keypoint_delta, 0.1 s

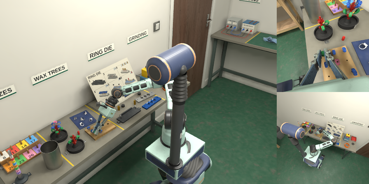R -309 1076 1182, -50 73 -46, -68 -1 73, 13. Base. Camera 1135, -2 55 83, 100 3 0

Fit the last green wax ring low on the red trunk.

R484477497516507499519508489 B500500500
